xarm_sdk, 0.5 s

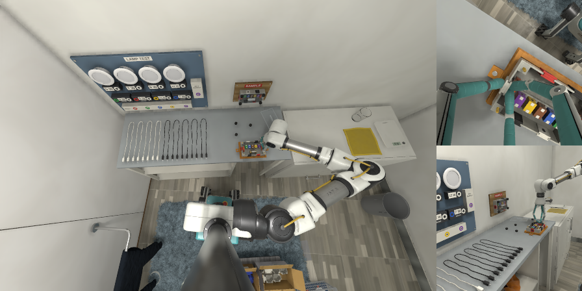R 485 -267 40, 1 -2 -100, -17 98 -2, 5, tips 0 -15 199, 4 3 198, -5 4 198. Base. Camera 105 3 1045, 34 4 -94, 10 -99 0
arm.set_servo_cartesian([485.1, -266.6, 40.2, -178.8, 0.2, -170.1])
arm.set_gripper_position(25)
arm.move_thumb(0.0, -14.9, 198.9)
arm.move_index(4.3, 3.4, 198.5)
arm.move_middle(-5.4, 3.7, 198.0)
base.move(0.0, 0.0, 0.0)

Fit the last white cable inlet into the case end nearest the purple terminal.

arm.set_servo_cartesian([486.1, -267.3, 42.4, -178.8, 0.2, -170.1])
arm.set_gripper_position(61)
arm.move_thumb(0.0, -19.1, 199.0)
arm.move_index(7.2, 5.0, 198.5)
arm.move_middle(-9.2, 5.7, 198.2)
